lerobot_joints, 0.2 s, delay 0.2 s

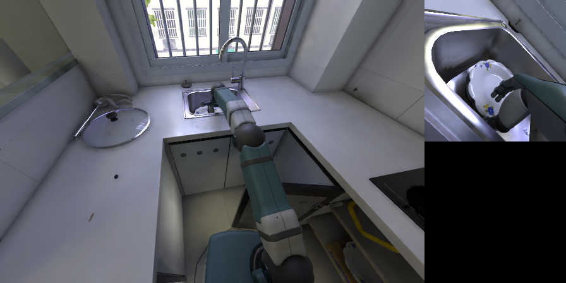R joints -19 57 41 53 0, 759 256 726, -13 -5 -99, 94 33 -14, 46, tips 15 16 124, 24 77 125, 6 77 125. Torso joints 319. Base. Head 6 46. Camera 20 181 1272, 69 7 -72, 10 -100 0
{"j1.pos": -19.0, "j2.pos": 56.6, "j3.pos": 41.2, "j4.pos": 53.1, "j5.pos": -0.3, "grip.pos": 48, "thumb_x.pos": 14.9, "thumb_y.pos": 16.1, "thumb_z.pos": 124.2, "index_x.pos": 23.6, "index_y.pos": 77.2, "index_z.pos": 125.1, "middle_x.pos": 6.4, "middle_y.pos": 76.9, "middle_z.pos": 125.0, "t1.pos": 319.3, "forward.pos": 0.0, "left.pos": 0.0, "turn_left.pos": 0.0, "pan.pos": 5.7, "tilt.pos": 45.8}

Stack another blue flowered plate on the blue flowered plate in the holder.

{"j1.pos": -18.9, "j2.pos": 57.9, "j3.pos": 42.0, "j4.pos": 51.9, "j5.pos": -0.2, "grip.pos": 48, "thumb_x.pos": 15.0, "thumb_y.pos": 15.9, "thumb_z.pos": 124.0, "index_x.pos": 23.6, "index_y.pos": 77.2, "index_z.pos": 125.1, "middle_x.pos": 6.3, "middle_y.pos": 76.9, "middle_z.pos": 124.9, "t1.pos": 319.3, "forward.pos": 0.0, "left.pos": 0.0, "turn_left.pos": 0.0, "pan.pos": 5.5, "tilt.pos": 45.9}
